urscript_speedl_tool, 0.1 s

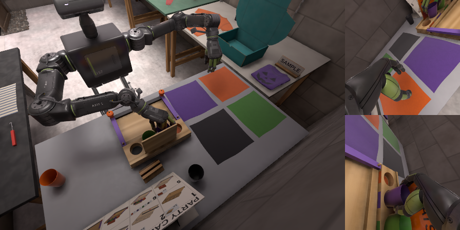R -32 633 345, 20 90 -38, 98 -21 2, 55, tips 15 11 124, 24 80 125, 6 82 126, -11 43 56, -22 42 50. L 214 581 731, 0 100 0, -21 0 98, 56, tips 15 -11 125, 24 -82 125, 6 -82 125, -10 -41 66, -21 -39 60. Base. Camera 725, 1 83 56, 100 -1 0

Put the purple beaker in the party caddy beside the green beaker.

speedl(in_tool([0.008, -0.004, 0.024, 0.00, 0.00, 0.00]), a=5) # right
rq_move(149) # right
set_thumb([0.015, 0.002, 0.007]) # right
set_index([0.000, 0.000, 0.000]) # right
set_middle([0.000, 0.000, 0.000]) # right
set_ring([0.000, 0.000, 0.000]) # right
set_little([0.000, 0.000, 0.000]) # right
speedl(in_tool([0.000, 0.000, 0.000, 0.00, 0.00, 0.00]), a=5) # left
rq_move(106) # left
set_thumb([0.000, 0.000, 0.000]) # left
set_index([0.000, 0.000, 0.000]) # left
set_middle([0.000, 0.000, 0.000]) # left
set_ring([0.000, 0.000, 0.000]) # left
set_little([0.000, 0.000, 0.000]) # left
set_base([0.000, 0.000, 0.00])
